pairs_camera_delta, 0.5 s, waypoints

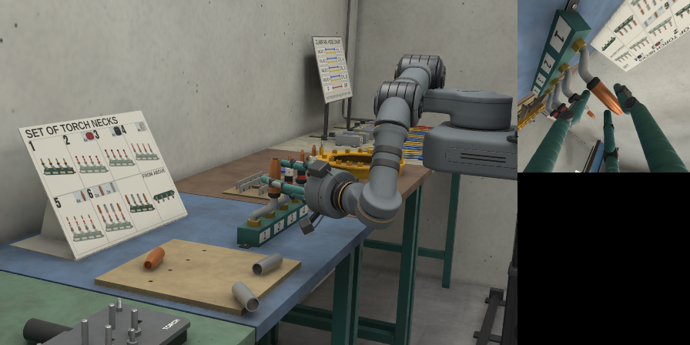R 46 13 1537, -62 -17 77, -79 12 -60, 56. Base. Camera 475, 3 -98 -21

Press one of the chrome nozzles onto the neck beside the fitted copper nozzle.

position x=+14 y=-8 z=-21 rotation rx=-0.6 ry=+0.4 rz=-1.9 | base forward=+0 left=+0 turn_left=+0.0
